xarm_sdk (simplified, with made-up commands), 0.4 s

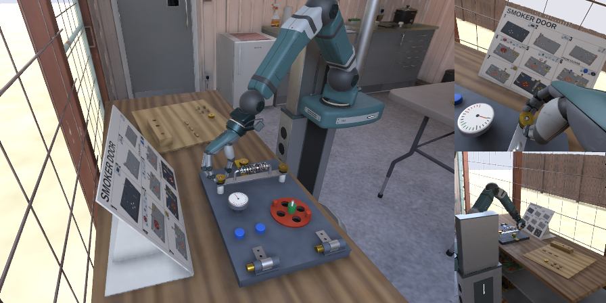R 324 -592 85, 39 -4 -92, -11 -99 0, 19, tips 5 30 122, 23 63 125, 8 65 125. Base. Camera 944 -787 581, -80 28 -53, 32 95 1
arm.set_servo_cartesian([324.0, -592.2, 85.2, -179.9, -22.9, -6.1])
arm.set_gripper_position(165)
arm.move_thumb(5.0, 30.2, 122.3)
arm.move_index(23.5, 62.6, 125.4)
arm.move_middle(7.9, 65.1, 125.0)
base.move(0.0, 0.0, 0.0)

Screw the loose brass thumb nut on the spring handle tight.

arm.set_servo_cartesian([324.0, -592.5, 85.0, -180.0, -23.4, -7.0])
arm.set_gripper_position(173)
arm.move_thumb(4.8, 28.0, 122.3)
arm.move_index(23.4, 64.5, 125.4)
arm.move_middle(7.9, 66.4, 125.1)
